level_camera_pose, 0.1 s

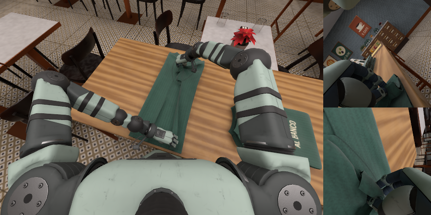R 133 553 580, 25 92 31, -92 13 36, 0, tips 15 40 101, 20 51 105, 3 50 105, -10 45 102. L 50 568 92, 47 87 -15, -83 49 27, 0, tips 15 -40 102, 19 -50 106, 4 -46 104, -11 -43 102. Base. Head 0 63. Camera 1398, 0 89 45, 100 0 0
R533638395525592531408513536000t500500500i500500500m500500500r500500500 L512642273547587485417549527000t500500500i500500500m500500500r500500500 B500500500 E500500

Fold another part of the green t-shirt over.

R534640395523592533407511535000t503525484i496479491m501490495r500501500 L513643273543589487415545528000t503472482i497522490m500509495
